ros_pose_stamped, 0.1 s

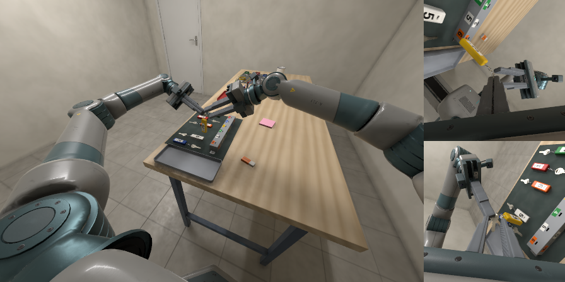R 579 313 183, -13 85 -51, 42 -42 -80, 26. L 576 353 179, -22 -95 -24, 76 -32 56, 1. Camera 130 45 469, 66 38 -64, 50 -87 0
right_pose: {position: {x: 0.5793, y: 0.3135, z: 0.1829}, orientation: {x: -0.842, y: -0.220, z: -0.051, w: 0.490}}
right_gripper: {position: 0.0264}
left_pose: {position: {x: 0.5764, y: 0.3530, z: 0.1793}, orientation: {x: 0.735, y: 0.280, z: -0.343, w: 0.514}}
left_gripper: {position: 0.0008}

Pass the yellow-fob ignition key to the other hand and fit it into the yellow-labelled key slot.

right_pose: {position: {x: 0.5824, y: 0.2914, z: 0.1946}, orientation: {x: -0.842, y: -0.220, z: -0.050, w: 0.490}}
right_gripper: {position: 0.0324}
left_pose: {position: {x: 0.5773, y: 0.3528, z: 0.1791}, orientation: {x: 0.735, y: 0.282, z: -0.344, w: 0.511}}
left_gripper: {position: 0.0000}
